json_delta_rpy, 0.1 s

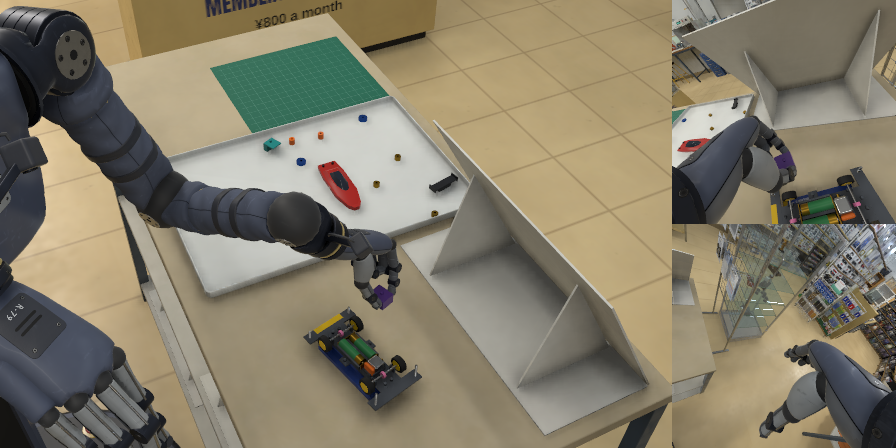R 473 -189 468, 0 0 -100, 100 0 0, 96, tips 15 -12 123, 21 106 124, 4 106 125, -13 107 122, -28 104 102. L 522 324 93, 31 -11 -94, -32 -95 0, 10, tips 15 -29 124, 15 -63 125, 7 -45 63, -10 -43 56, -22 -42 51. Base. Camera 789 -418 1010, -30 65 -70, 91 42 0

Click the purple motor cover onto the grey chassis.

{"left": {"position": {"x": 10.5, "y": -20.2, "z": -0.5}, "rotation": {"roll": 0.5, "pitch": -0.3, "yaw": -1.6}, "grip": 0.00}}
